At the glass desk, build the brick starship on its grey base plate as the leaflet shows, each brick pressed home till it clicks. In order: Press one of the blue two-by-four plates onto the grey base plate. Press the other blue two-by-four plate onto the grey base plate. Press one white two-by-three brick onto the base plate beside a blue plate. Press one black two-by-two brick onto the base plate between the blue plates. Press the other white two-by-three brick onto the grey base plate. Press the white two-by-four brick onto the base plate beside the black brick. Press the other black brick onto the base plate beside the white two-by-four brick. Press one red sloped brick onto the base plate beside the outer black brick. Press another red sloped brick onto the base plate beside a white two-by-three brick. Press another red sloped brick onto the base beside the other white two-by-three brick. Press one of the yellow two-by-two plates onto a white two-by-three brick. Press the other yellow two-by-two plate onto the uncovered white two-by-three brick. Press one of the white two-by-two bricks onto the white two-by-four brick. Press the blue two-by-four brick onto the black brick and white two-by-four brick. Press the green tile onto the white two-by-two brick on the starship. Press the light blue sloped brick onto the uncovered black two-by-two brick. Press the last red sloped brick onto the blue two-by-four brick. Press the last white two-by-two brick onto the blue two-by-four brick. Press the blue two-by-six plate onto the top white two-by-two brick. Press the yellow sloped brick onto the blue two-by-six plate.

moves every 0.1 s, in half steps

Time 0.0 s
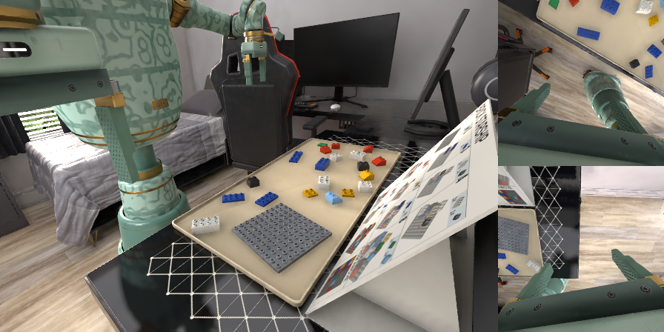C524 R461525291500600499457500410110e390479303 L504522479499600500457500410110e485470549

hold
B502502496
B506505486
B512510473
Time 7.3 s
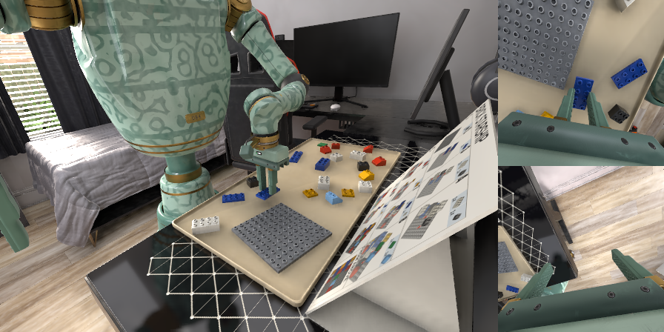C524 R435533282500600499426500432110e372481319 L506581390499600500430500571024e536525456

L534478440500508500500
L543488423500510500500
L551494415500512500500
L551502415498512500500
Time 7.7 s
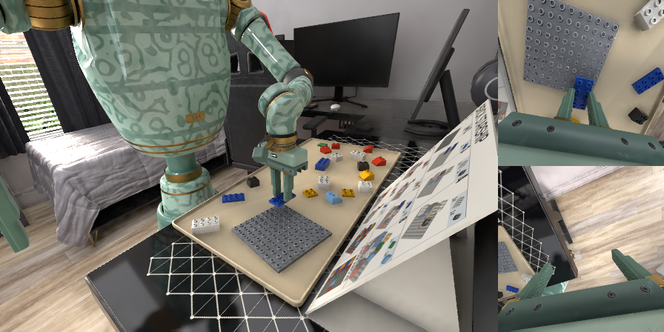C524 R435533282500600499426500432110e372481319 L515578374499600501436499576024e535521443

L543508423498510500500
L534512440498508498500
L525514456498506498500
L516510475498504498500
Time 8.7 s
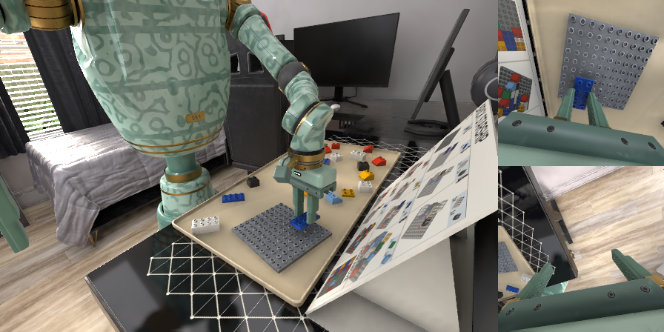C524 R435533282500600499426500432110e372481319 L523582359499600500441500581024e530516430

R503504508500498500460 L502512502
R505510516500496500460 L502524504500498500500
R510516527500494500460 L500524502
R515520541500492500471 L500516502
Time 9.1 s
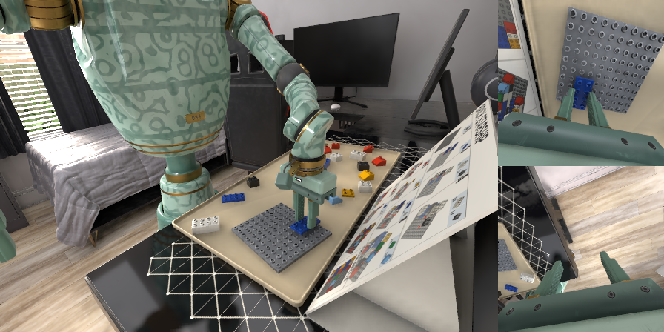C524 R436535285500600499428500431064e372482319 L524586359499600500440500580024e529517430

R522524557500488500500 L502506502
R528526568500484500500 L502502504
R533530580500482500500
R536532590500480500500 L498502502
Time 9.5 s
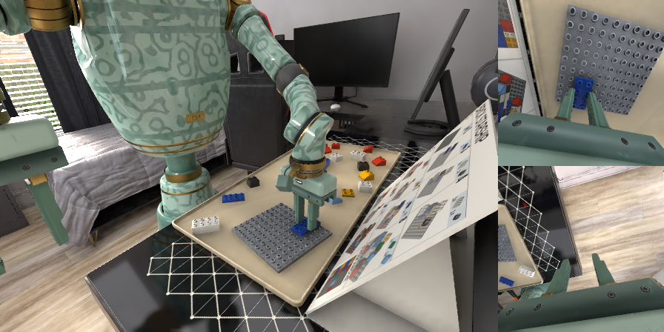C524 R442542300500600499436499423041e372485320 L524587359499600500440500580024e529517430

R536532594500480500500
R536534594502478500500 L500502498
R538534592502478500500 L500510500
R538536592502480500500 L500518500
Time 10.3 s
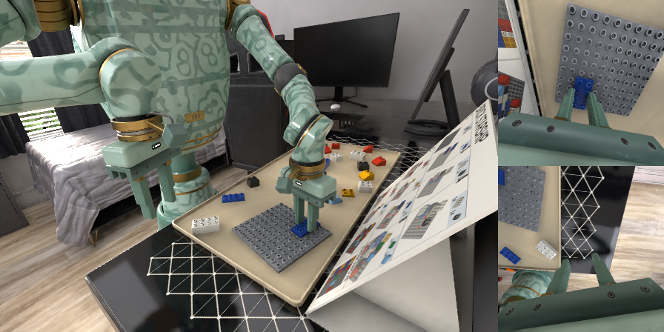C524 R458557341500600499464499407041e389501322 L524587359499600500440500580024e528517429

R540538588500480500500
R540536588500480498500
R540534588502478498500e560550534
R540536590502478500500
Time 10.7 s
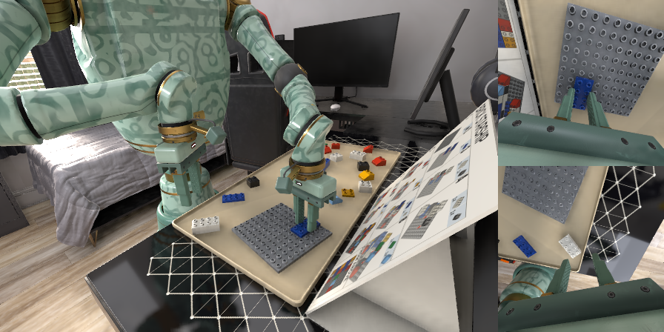C524 R466565361501600499479499402041e402511327 L524587359499600500440500580024e528517429

R540534590500480500500
R538532590500480500500
R538530586502480500500
R537530582502480500500
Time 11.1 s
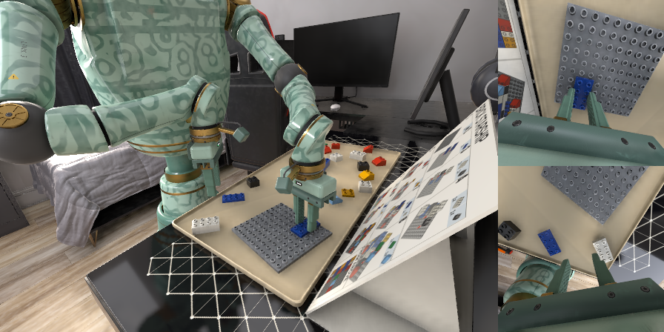C524 R474573381500600499495499400041e417520337 L524587359500600500440500580024e528517429

R531528570502482500500
R526524558500486500500
R521518543500490498500
R516514529502494498500
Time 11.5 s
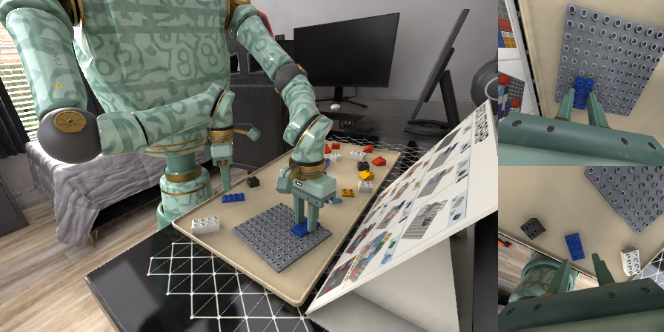C524 R480578395500600499506499400041e426524347 L524587359500600500440500580024e528517429

R509510515502496500500
R504506504
hold
hold
hold
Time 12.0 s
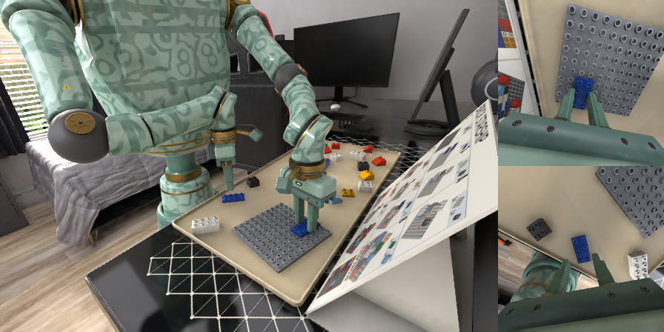C524 R481580397501600499507499400041e427525349 L524587359500600500440500580024e528517429

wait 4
R504500494
hold
R504502496
hold
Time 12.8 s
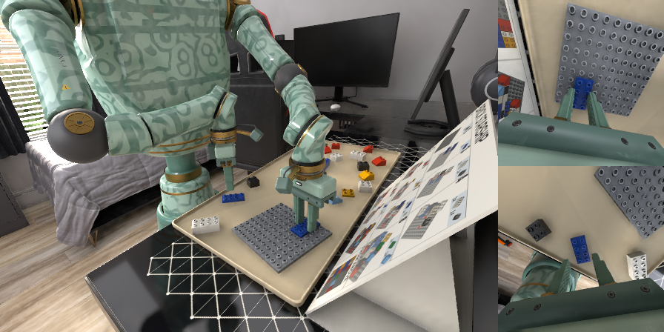C524 R481580397501600499507499400041e427525348 L524587359500600500440500580024e528517429

hold
L500516502
L500504502500500500511
L500500500
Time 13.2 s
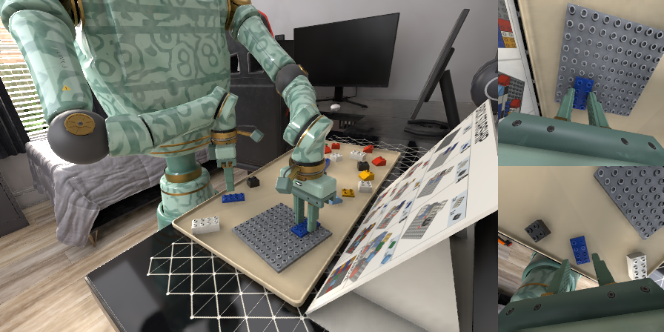C524 R481580396500600500507500400041e427525348 L524588359500600500440500580035e529518430

hold
L498496500
hold
hold
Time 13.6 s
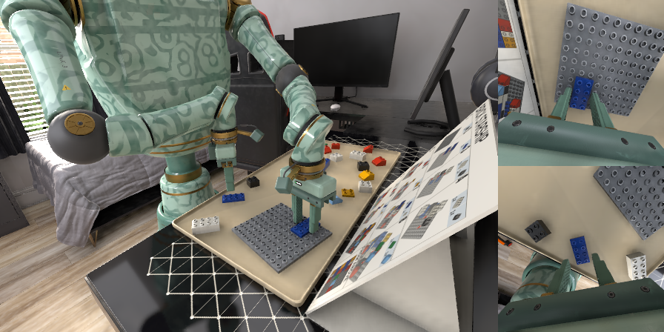C524 R481580396500600500507500400041e427525348 L524587359500600500440500580035e529518430

R500512500 L503484508500496500500
R500524500e489512513 L507468518500494500500
R500532502 L518468539500486500500
R502534502 L530476558500478500506
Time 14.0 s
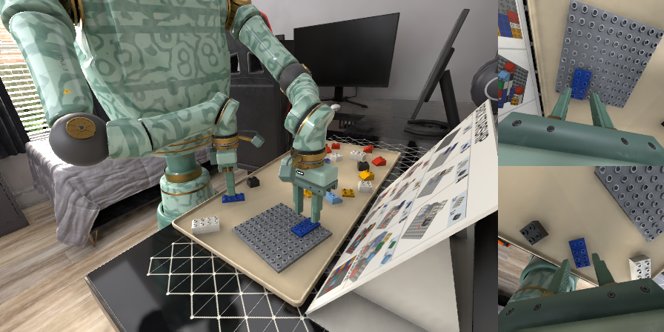C524 R482584396500600500507500400041e426527350 L526582363500600499436500577035e533518435

R502530500500498500500 L539484580500472502500
R504522500500498498460 L546490593500466502500
R504512500 L548494599500464500500
L546496599502464500500
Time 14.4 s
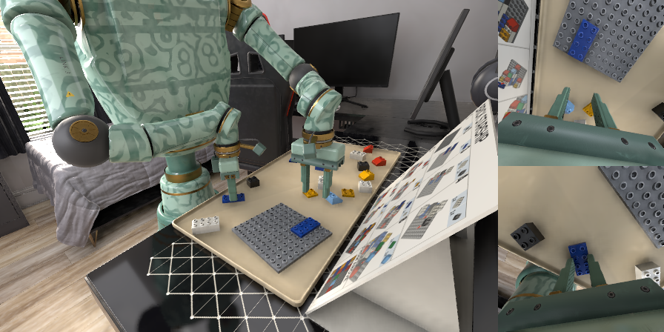C524 R482589396501600500508500400024e425528352 L536579382500600499420501560041e543519455

L548500597502466502500e526496595
L546502591500466502500
L537502576500472500500
L528500558502480500500
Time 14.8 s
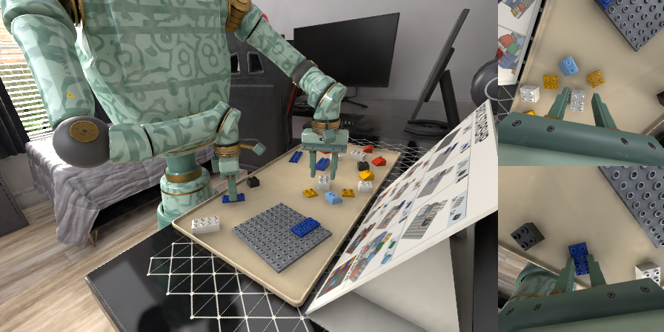C524 R482589396501600500508500400024e425528352 L545579401500600498408500539041e547517474

L516502535502488502500
L509502515
L502502504500498500500
hold
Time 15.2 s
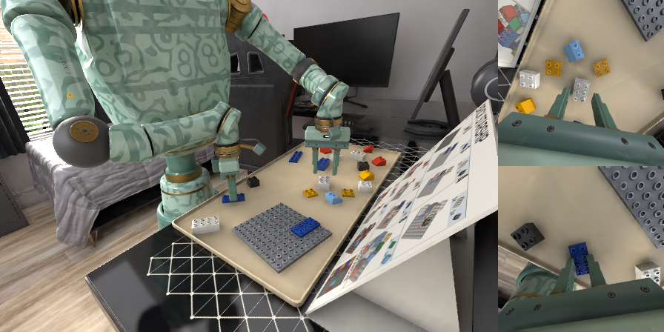C524 R482589396501600500508500400024e425528352 L547579406499600499406500533041e548516478

hold
hold
hold
R502482498
R506464496498498500500
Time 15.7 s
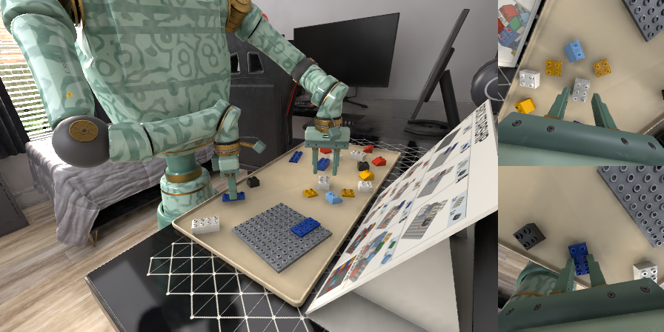C524 R483586396501600499509499400024e426528351 L548580406499600499406500533041e548516478

R517456489500492500500
R531458478500484502500
R548468463500476502500
R565482452500470500500
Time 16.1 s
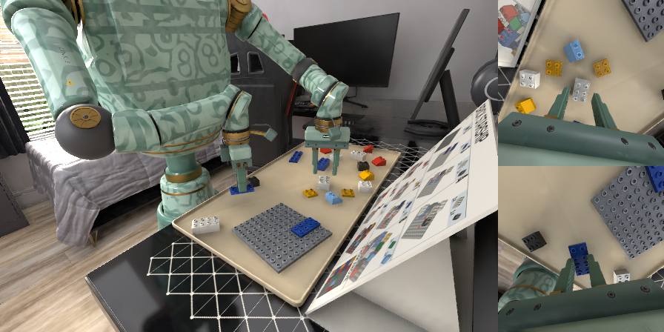C524 R491579389500600499523499403024e431523348 L547579406499600499406500533041e548516478

R575494447500464498500
R577500445500462498500
R577506443500464498500
R573510445500466498500
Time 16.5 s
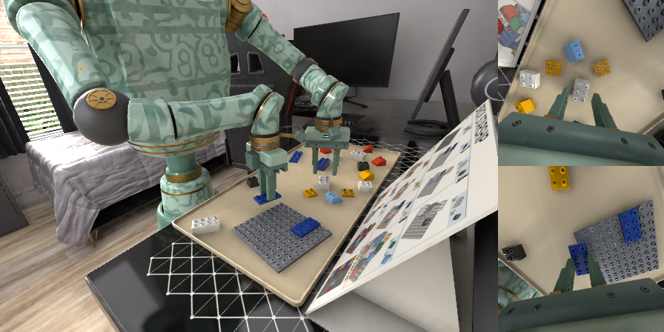C524 R508579377500600500548500412024e440518349 L547579406499600499406500533041e548516478

R557512456500472498500
R540512469500478498500
R525510480500488498500
R511506491
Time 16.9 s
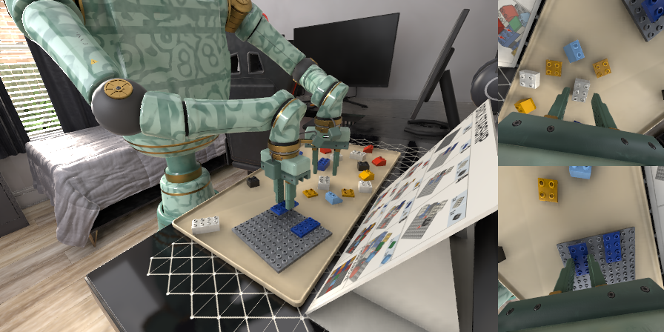C524 R516581371500600500560500420024e447515352 L548580406499600499406500533041e548516478

R502502498498498500500
hold
R498500500500500500500
hold
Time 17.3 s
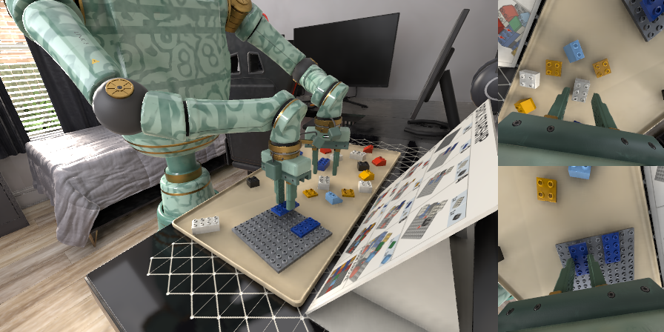C524 R516581371500600500560500420024e447515352 L547580406499600499406500533041e548516478

hold
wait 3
R498498504
R496498504
hold
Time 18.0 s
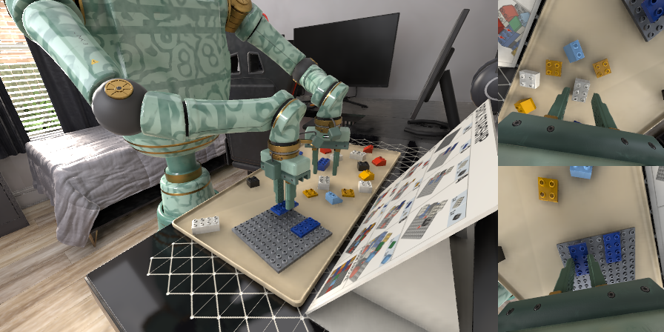C524 R515581372500600500560500420024e447515352 L548580406499600499406500533041e548516478

hold
R500512500 L500508500
R498526500 L500520500
R498524500 L498526502500498500500
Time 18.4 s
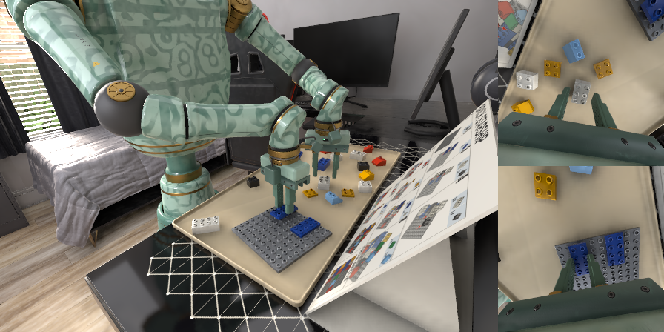C524 R515585372500600500560500420024e447516353 L548582406499600499406500533041e547516478

R500514500 L498522500500496500500
R502506502 L498516500
L500510500
hold
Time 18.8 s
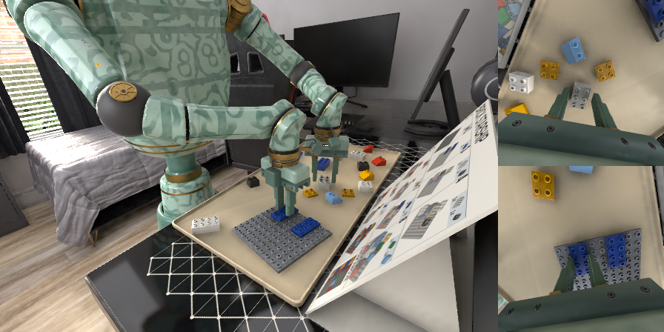C524 R516586372500600500560500420024e447516354 L547586406499600499405499531041e546518477

R498502502 L500500502500500500460
hold
R498502498
hold
hold
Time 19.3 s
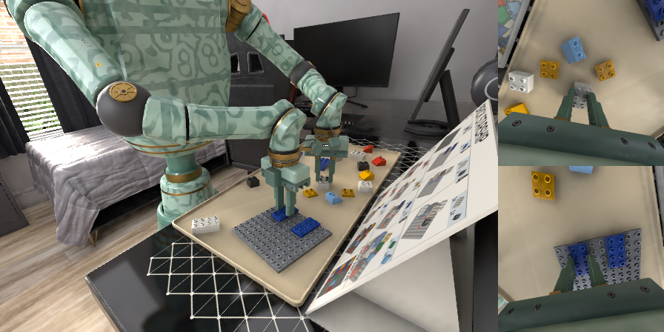C524 R516586372500600500560500420024e447516354 L547586406499600499405499531024e546518478

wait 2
R500512500
R498522500
R498530502
R498538500
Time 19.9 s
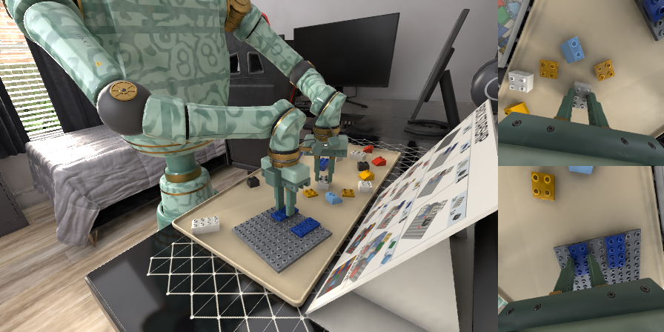C524 R516586372501600499560499420024e447516355 L547585406499600499405500531024e546518477

hold
R504502498500500500500
hold
hold
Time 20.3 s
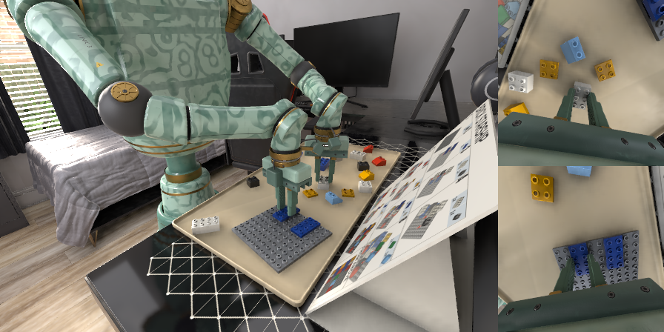C524 R517586371501600500560499420024e447516354 L548586406499600499405499531024e546518478

hold
hold
hold
R494500500500502502500
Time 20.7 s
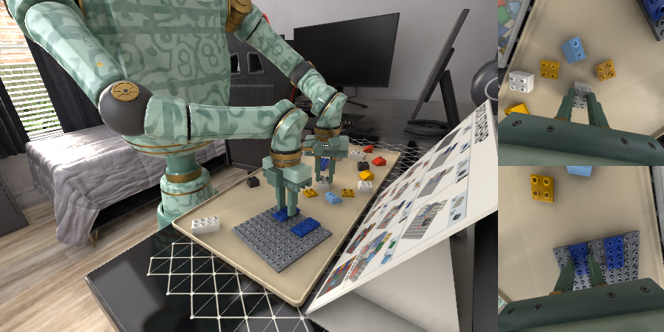C524 R517586371501600500560499420024e447516355 L547586406499600499405499531024e546518478

R490500499
R492502499
R496504500502500500500
R500504502
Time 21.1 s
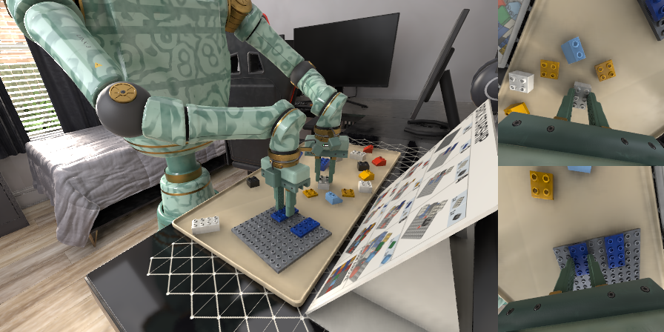C524 R516586371501600500560499420024e447516354 L547586406499600499405499531024e546518478

R500504504
R502504502
R500504500
hold
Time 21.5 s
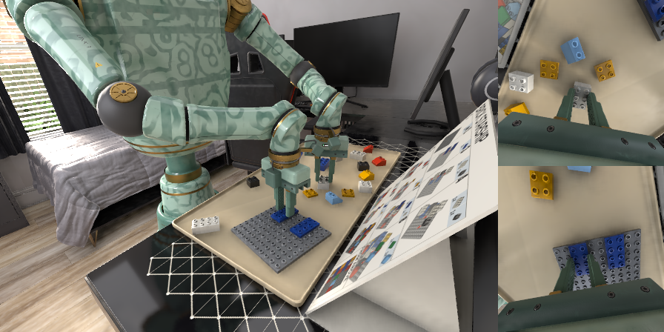C524 R516586371500600500560500420024e447516354 L547586406499600499405500531024e546518477

R498504502
hold
R498504500
R498504502
hold
R500504502
hold
R500512502
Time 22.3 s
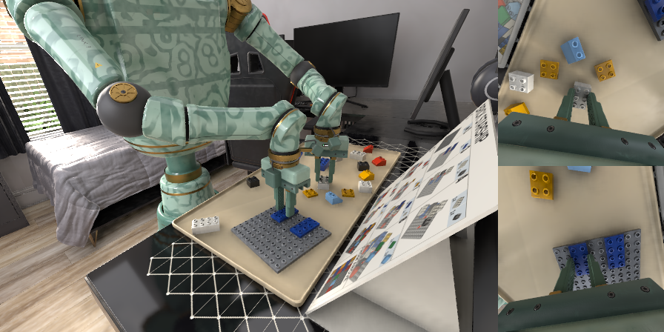C524 R516586371500600500560500420024e447516354 L547586406499600499405499531024e546518477

R500522502
R500528502
R498532502
R498534502
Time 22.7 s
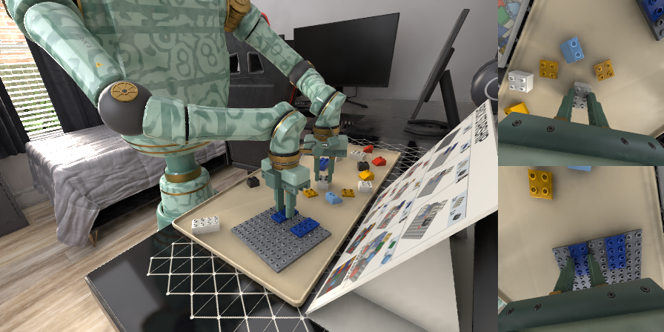C524 R516587371500600500560500420024e447516355 L547585406499600499405500531024e546518477

hold
hold
R498520502
R498506502500500500511
R500504502
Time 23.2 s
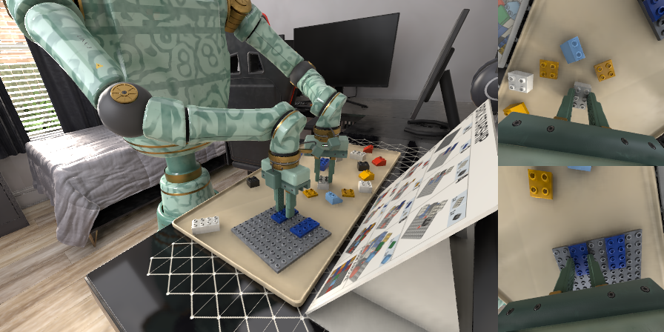C524 R515587371500600500560500420030e447517355 L547586406499600499405499531024e546518478

R500502502
hold
hold
hold
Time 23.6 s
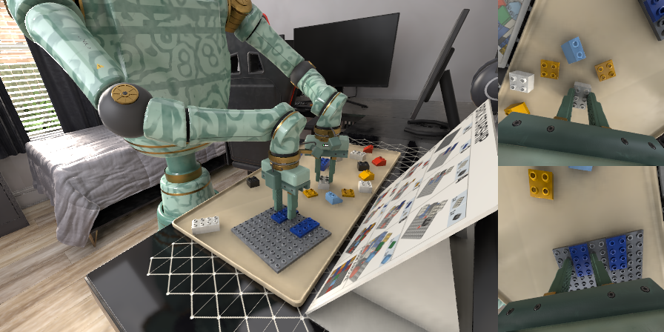C524 R516587372500600500560500420035e447517355 L548586406499600499405499531024e546518478

R500498500
hold
hold
R497484508500502500500
R491468519500504500500
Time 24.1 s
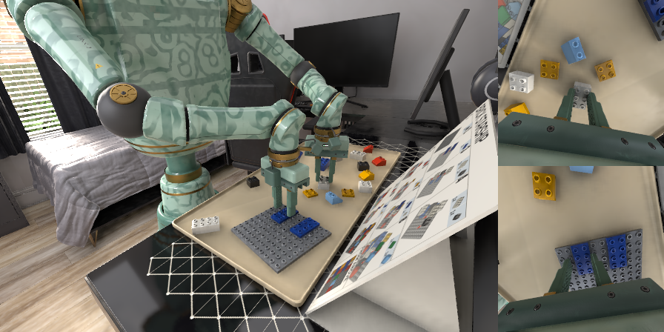C524 R515585373500600500559500419035e447517354 L547586406499600499405499531024e546518478

R482468537500506500500
R473476556500508502512 L498496500
R465484574500512502500 L498482498
R462488589500514500500 L498464494500502500500
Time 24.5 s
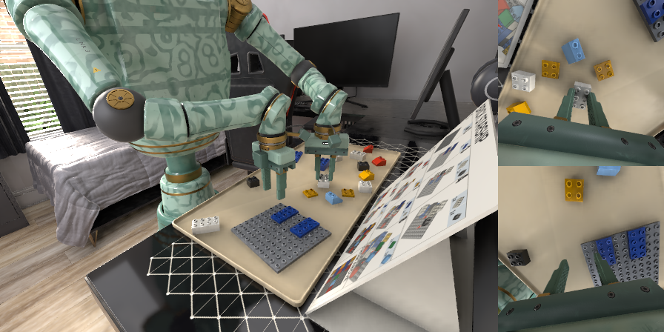C524 R509580386500600500553500415047e444518354 L547583406499600499405500531024e547517478

R456494597500514500500 L493458480500508500500
R456496599500516500500 L487460461500512500500
R460498593500514502500 L478468437500520500500
R465500580500512502500 L473478418500528500500
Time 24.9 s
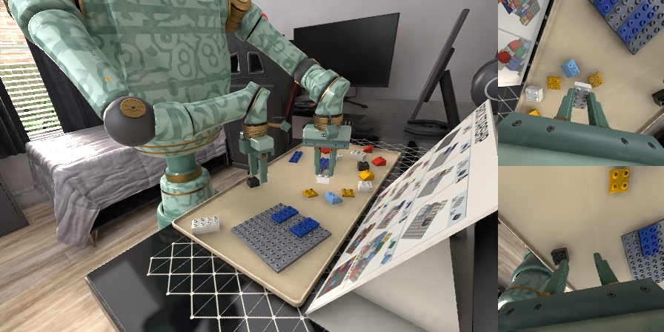C524 R500580407500600499543499410047e444523361 L544575395499600499410499543024e548516470

R472500562502510500500 L468488404500532500500
R479500545502508500500 L465494398500532500500
R488500527 L463498398500534500500
R493500512 L465504398498534500500
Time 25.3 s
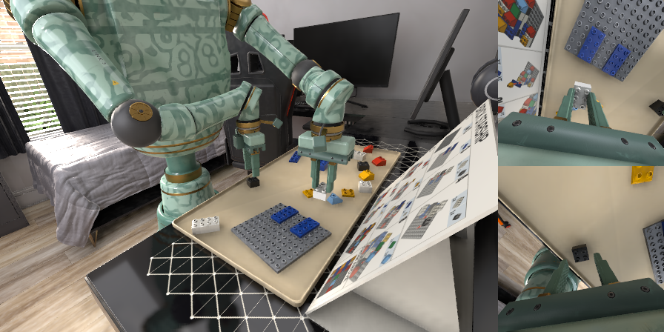C524 R496580415500600500539500408047e444525366 L536574373498600500423498564024e543516448

L466510402498532500500
R498500500500500500500 L468514408498530498500
R500500500 L475518425498524498500
L483520447498518500500
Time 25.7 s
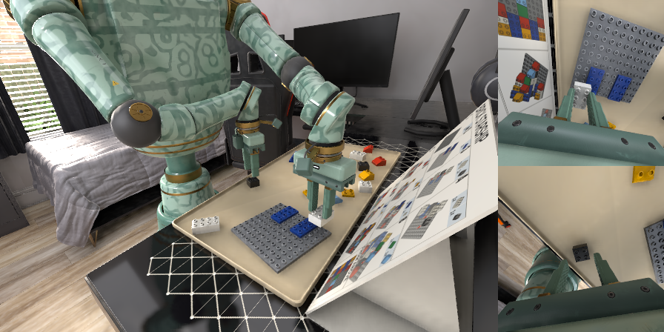C524 R496580415500600500539500408047e444525366 L530578355498600500438499578024e532513428

L490518471498512500500
L497514488
L500508496
hold
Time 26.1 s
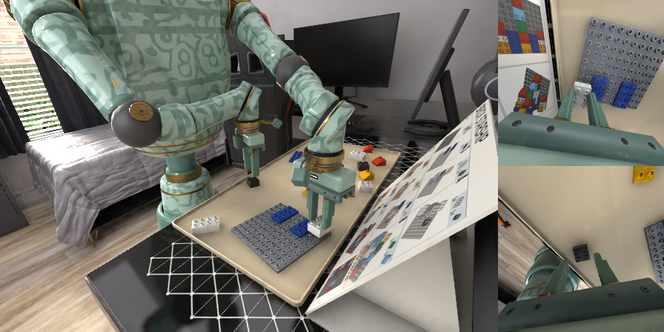C524 R496580415500600500539500408047e444525366 L529581352498600500441499581024e528512423

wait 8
L498498500
hold
hold
R500512500 L496506502
R500526500 L496512502
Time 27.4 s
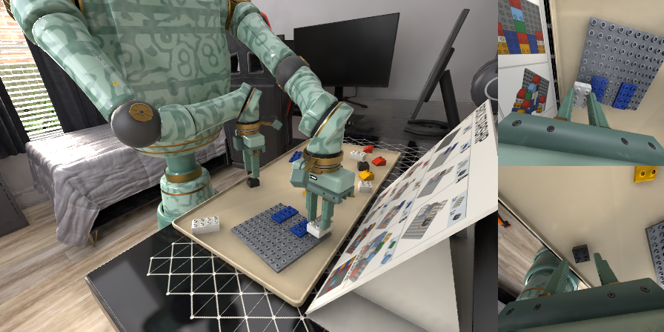C524 R496582415500600500539500408047e443525366 L529582352498600500441499581024e528512424

R500532500 L496514502
R500530500 L498512502
R500522500 L498506504
R500512500 L496502504498500498500
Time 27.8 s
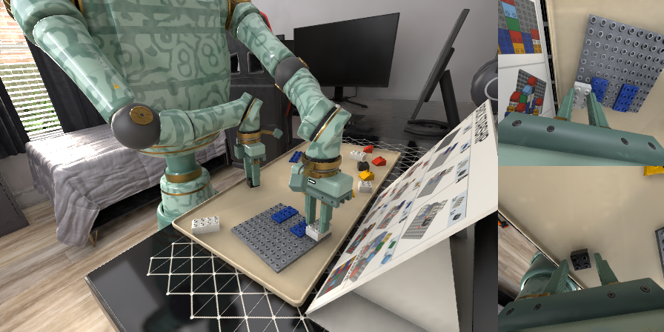C524 R496588415500600500539500408047e442527368 L529583353499600499441500580024e527513424

hold
R500500500500500500460 L496500498
R498500500500500500460 L500500498
R498500500500500500465 L502500500
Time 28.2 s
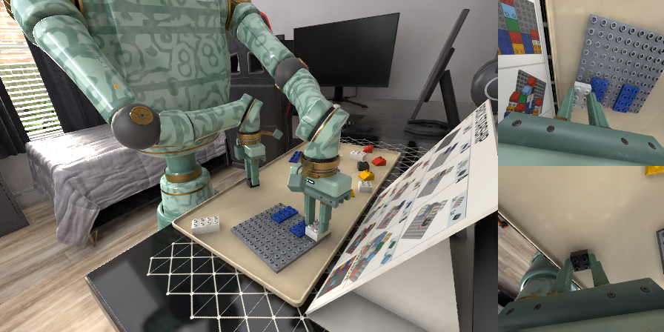C524 R496588415500600500539500408030e442527368 L528583353499600499441500580024e527513424

hold
hold
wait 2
L500510502
L498518502
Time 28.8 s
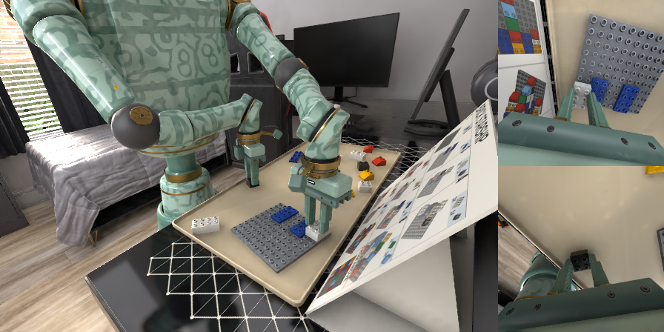C524 R496588415500600500539500408030e442527368 L528584353499600499441500581024e527513424

L498524502
L498526502
R502500500 L500528502
R504500498500500500500
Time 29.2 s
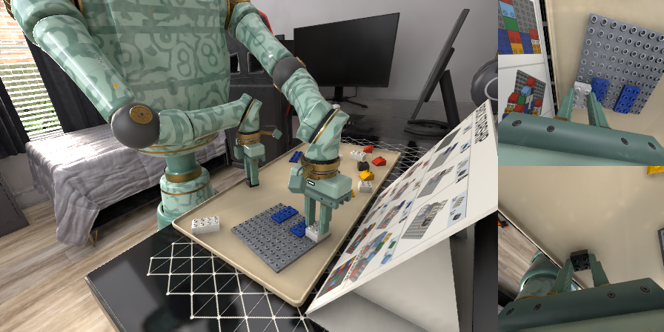C524 R496588416500600500539500408030e442527368 L528584353499600499441500581024e527513423

hold
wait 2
L498514502
L498504502500500500511
L498500502
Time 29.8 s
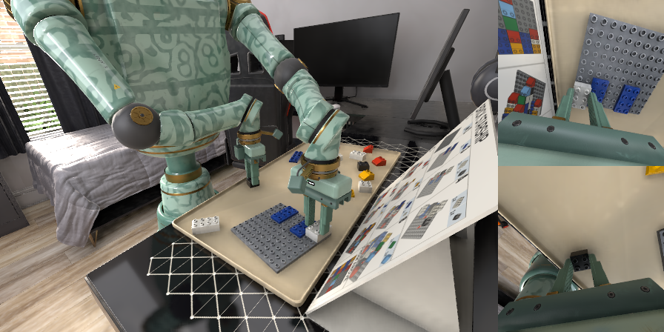C524 R497588415500600500539500408030e442527368 L529585353499600499441500581035e527514424

L498494500500500500500
hold
hold
hold
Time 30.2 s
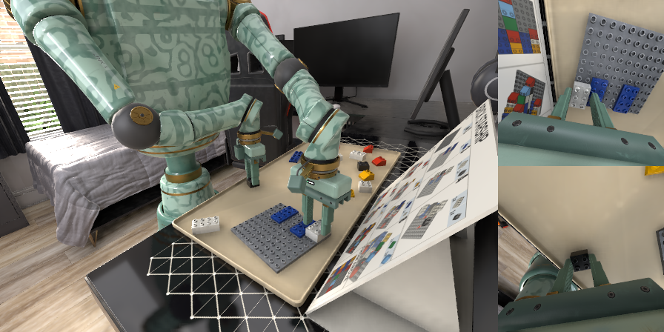C524 R496588415500600500539500408030e442527368 L528584353499600499441500580035e527514424

L504490508500504500500
R498496500 L511480519500508500500
R500482500 L522478539500514500500
R502466496 L532480556500522500506
